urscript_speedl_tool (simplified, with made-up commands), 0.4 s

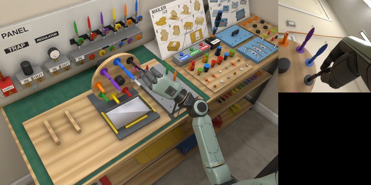R 37 669 709, -61 -2 79, -55 -71 -44, 0, tips 12 45 147, 22 68 149, 9 54 76, -14 52 68. Base. Camera 1732, 2 74 67, 100 -3 0

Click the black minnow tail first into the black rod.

speedl(in_tool([0.005, 0.002, -0.024, 0.00, 0.00, 0.00]), a=5)
rq_move(255)
set_thumb([0.003, 0.010, -0.005])
set_index([0.003, -0.010, -0.005])
set_middle([0.000, 0.000, 0.000])
set_ring([0.000, 0.000, 0.000])
set_base([0.000, 0.000, 0.000])
